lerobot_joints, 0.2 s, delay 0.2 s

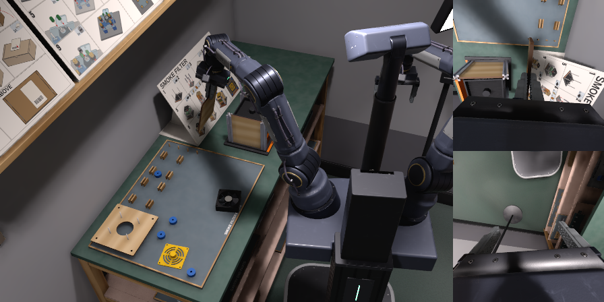R joints -23 10 10 99 -19 83 37, 362 -105 274, 0 0 -100, 0 100 0, 110. L joints 68 -1 33 86 -25 74 -48, 328 539 280, 6 22 -97, 25 94 22, 5. Torso joints 525. Base. Camera -1021 200 1345, 70 15 -70, 15 -99 -7
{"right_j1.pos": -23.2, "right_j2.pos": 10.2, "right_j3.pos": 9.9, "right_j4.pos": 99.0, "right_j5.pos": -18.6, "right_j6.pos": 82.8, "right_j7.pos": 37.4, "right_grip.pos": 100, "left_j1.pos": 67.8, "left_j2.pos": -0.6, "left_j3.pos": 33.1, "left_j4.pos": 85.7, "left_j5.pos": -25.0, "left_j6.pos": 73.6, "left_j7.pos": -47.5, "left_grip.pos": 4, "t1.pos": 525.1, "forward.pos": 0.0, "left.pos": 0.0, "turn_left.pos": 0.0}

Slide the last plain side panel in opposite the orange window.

{"right_j1.pos": -23.2, "right_j2.pos": 10.1, "right_j3.pos": 9.9, "right_j4.pos": 99.0, "right_j5.pos": -18.6, "right_j6.pos": 82.7, "right_j7.pos": 37.3, "right_grip.pos": 100, "left_j1.pos": 53.5, "left_j2.pos": 5.7, "left_j3.pos": 43.2, "left_j4.pos": 82.1, "left_j5.pos": -38.6, "left_j6.pos": 82.7, "left_j7.pos": -25.2, "left_grip.pos": 0, "t1.pos": 525.2, "forward.pos": 0.0, "left.pos": 0.0, "turn_left.pos": 0.0}
